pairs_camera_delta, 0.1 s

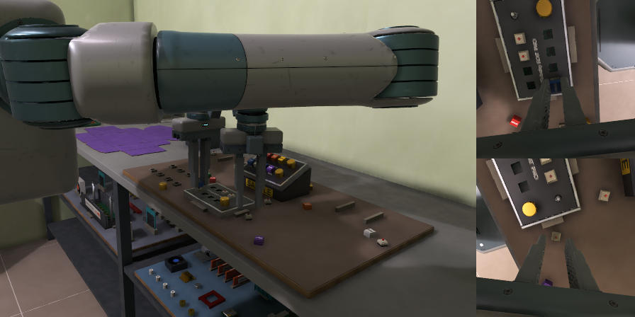R 25 97 877, -2 96 28, 98 -3 19, 32. L -100 58 1000, -3 96 28, -79 15 -60, 18. Base. Camera 397, 3 -96 -28

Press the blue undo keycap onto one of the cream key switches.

R: position x=+0 y=+9 z=+2 rotation rx=+0.0 ry=+0.4 rz=+0.1 | L: position x=+0 y=+7 z=+2 rotation rx=-0.1 ry=+0.0 rz=-0.1 grip=-9 | base forward=+0 left=+0 turn_left=+0.0
